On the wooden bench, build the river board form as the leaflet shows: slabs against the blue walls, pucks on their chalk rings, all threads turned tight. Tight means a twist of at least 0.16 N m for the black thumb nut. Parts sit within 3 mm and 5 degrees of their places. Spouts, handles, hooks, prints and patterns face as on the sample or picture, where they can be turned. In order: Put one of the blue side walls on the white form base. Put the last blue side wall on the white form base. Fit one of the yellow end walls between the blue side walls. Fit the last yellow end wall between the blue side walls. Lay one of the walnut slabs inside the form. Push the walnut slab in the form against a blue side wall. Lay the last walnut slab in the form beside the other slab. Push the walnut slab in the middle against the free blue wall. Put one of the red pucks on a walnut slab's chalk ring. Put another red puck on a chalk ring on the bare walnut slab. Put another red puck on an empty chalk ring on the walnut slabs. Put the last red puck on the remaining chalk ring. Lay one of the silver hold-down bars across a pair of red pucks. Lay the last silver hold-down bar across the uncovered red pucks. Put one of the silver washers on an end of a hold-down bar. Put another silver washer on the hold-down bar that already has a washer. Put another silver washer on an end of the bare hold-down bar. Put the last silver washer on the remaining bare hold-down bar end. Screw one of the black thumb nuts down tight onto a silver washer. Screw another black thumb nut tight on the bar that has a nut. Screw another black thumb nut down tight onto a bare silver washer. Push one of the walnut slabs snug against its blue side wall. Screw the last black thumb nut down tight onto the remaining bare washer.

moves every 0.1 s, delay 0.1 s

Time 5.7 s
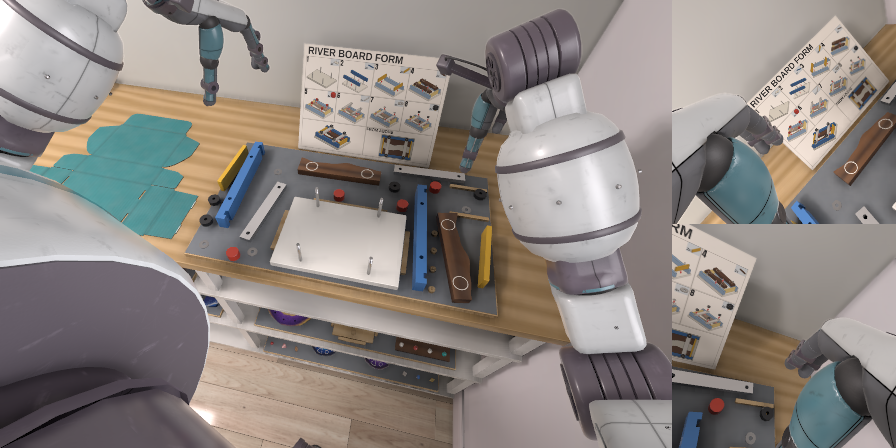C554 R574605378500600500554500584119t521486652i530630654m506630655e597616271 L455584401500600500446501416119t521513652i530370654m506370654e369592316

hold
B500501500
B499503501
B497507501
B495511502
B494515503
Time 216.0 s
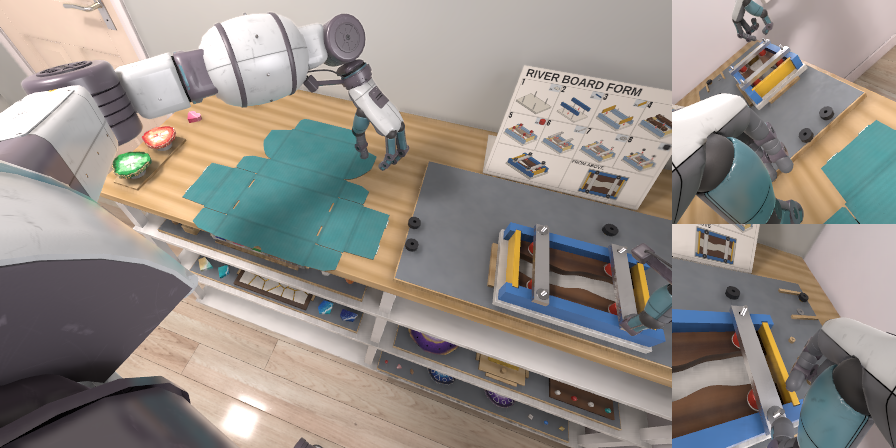C554 R640639304497600498588504546019t524531634i525586635m509554590e630620183 L526629396500600500416500554034t521469654i530415655m505415655e409573359

R525500513499508500500t500500499m500500502
R537500520500512499500
R545503524500514499500
R548506525500515499500
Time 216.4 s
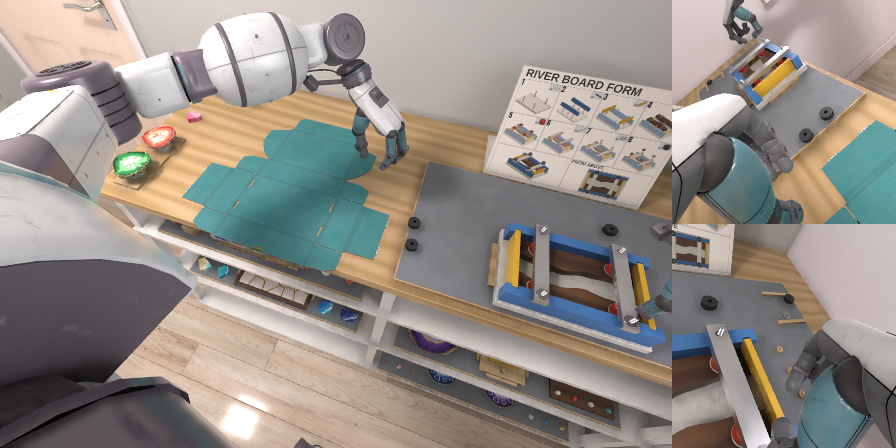C554 R651638310497600498594503535019t524531633i525585635m509554593e632620191 L526629396500600501416500554034t521469654i530415655m505415655e409572359

R550507526500516498500
R550509526501517498500e502496538
R550511526501516498500
R550512526500516498500
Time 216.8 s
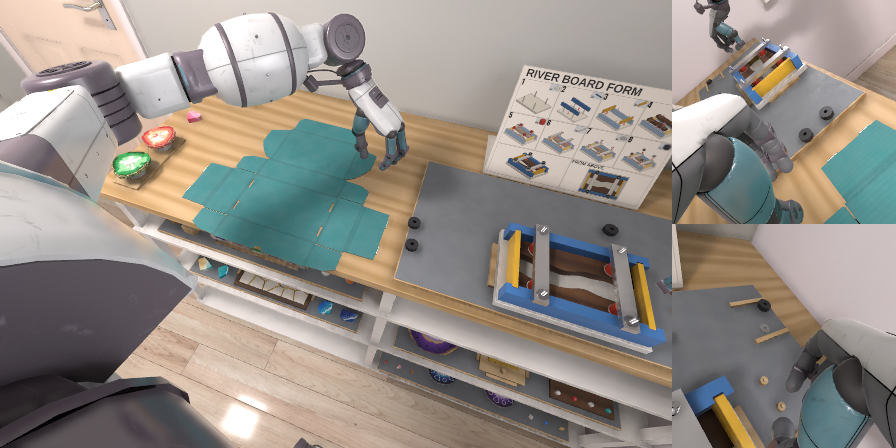C554 R671641320497600499599503513019t524531633i525585635m509554593e632619206 L526629396500600501416500554034t521469654i530415655m505415655e409572359

R549514526500516498500
R549515526500516497500
R548517525500516497500
R546518524500515497500e499484545
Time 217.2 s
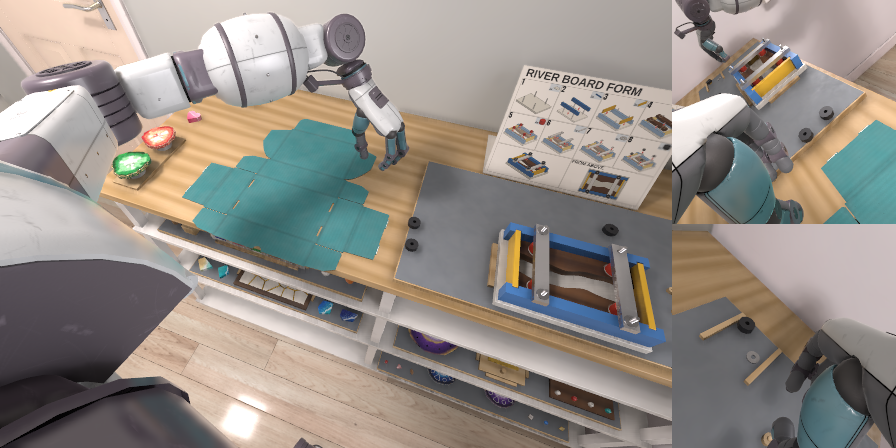C554 R691647331498600499600502491019t524531633i525585635m509554593e631616223 L526629396500600501416500554034t521469654i530415655m505415655e409572359

R541520521500513498500e499482541
R535520518501511498500
R526518513501508498500
R517515508500506498500
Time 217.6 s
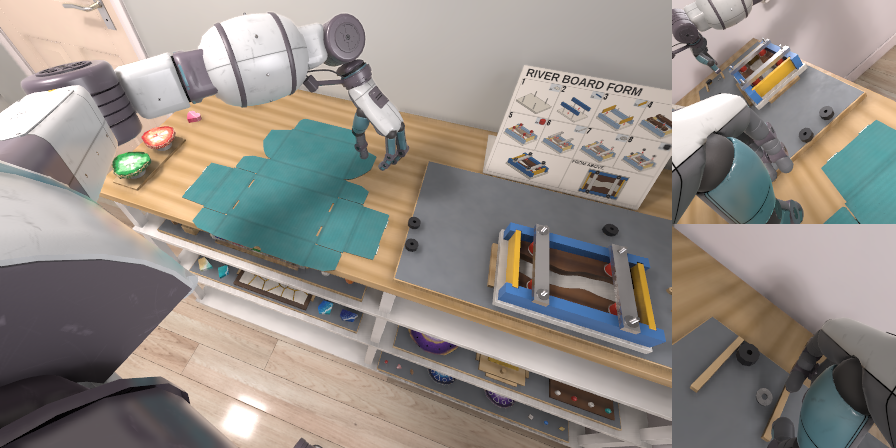C554 R706655339498600499596501474019t524531633i525585635m509554593e630609241 L526629396500600501416500554034t521469654i530415655m505415655e409572359

R508509504500503498500
hold
hold
hold
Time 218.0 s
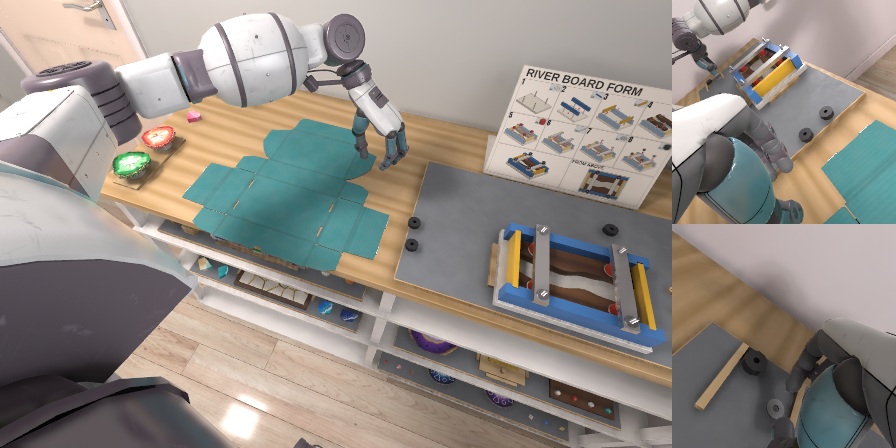C554 R709658340500600499595500470019t524531633i525585635m509554593e629607247 L526629396500600500416500554034t521469654i530415655m505415655e409572359

R501501500
R503506502t500501500
R504511503501500499500
R503513503
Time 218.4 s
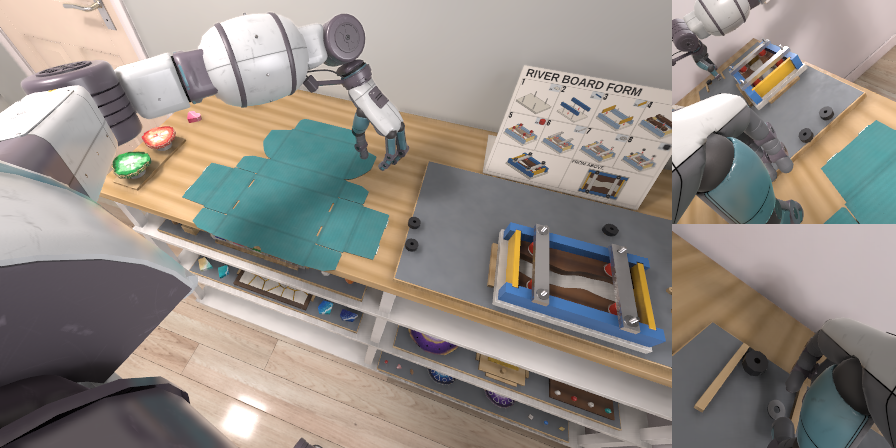C554 R710659341500600499595500470018t524531633i525585635m509554593e629607247 L526629396500600500416500554034t521469654i530415655m505415655e409572359

R501512501
R500506501500500500500
hold
R500501500
